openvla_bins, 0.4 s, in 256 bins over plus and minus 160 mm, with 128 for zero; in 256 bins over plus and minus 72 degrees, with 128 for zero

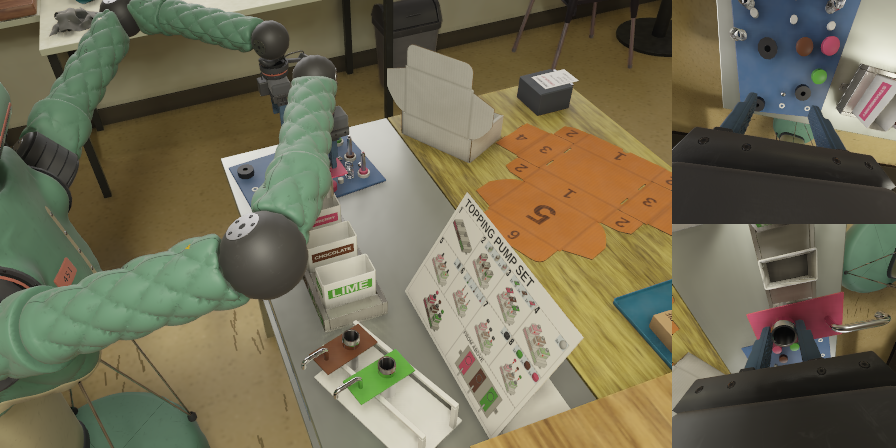R -27 -128 1359, 6 73 68, -93 29 -23, 33. L -140 -274 1610, 6 74 67, 33 62 -71, 72. Camera 1082, -6 -73 -68

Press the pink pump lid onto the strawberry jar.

118 139 184 129 130 130 63 128 128 128 128 128 128 167
